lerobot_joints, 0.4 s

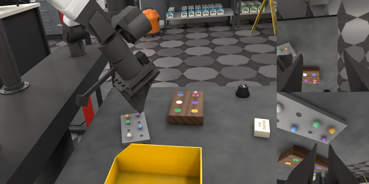R joints 34 11 128 14 90 -1, 352 -105 37, 38 26 -89, -57 82 0, 22. L joints 46 16 88 72 91 43, 269 44 167, 6 -4 -100, 5 100 -3, 75. Camera 453 -651 363, -15 88 -45, 99 11 -10
{"right_j1.pos": 33.6, "right_j2.pos": 11.1, "right_j3.pos": 127.6, "right_j4.pos": 13.8, "right_j5.pos": 89.7, "right_j6.pos": -0.9, "right_grip.pos": 29, "left_j1.pos": 46.1, "left_j2.pos": 15.8, "left_j3.pos": 88.1, "left_j4.pos": 72.0, "left_j5.pos": 91.2, "left_j6.pos": 43.4, "left_grip.pos": 100}

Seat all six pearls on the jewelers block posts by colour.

{"right_j1.pos": 33.6, "right_j2.pos": 13.3, "right_j3.pos": 127.6, "right_j4.pos": 12.7, "right_j5.pos": 89.7, "right_j6.pos": -0.9, "right_grip.pos": 29, "left_j1.pos": 46.1, "left_j2.pos": 15.8, "left_j3.pos": 88.1, "left_j4.pos": 72.0, "left_j5.pos": 91.2, "left_j6.pos": 43.4, "left_grip.pos": 100}
